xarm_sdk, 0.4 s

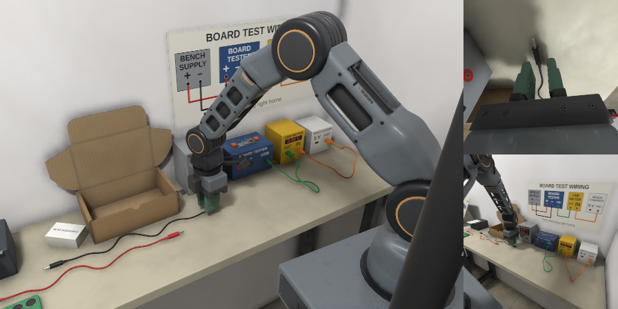R 479 215 32, 0 0 -100, -98 -19 0, 22. Base. Camera -222 485 623, 77 -37 -51, -43 -90 0
arm.set_servo_cartesian([479.3, 214.6, 31.9, -179.8, 0.1, -78.8])
arm.set_gripper_position(197)
base.move(0.0, 0.0, 0.0)

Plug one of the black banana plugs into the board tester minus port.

arm.set_servo_cartesian([481.2, 214.8, 27.5, -179.9, 0.0, -78.9])
arm.set_gripper_position(143)
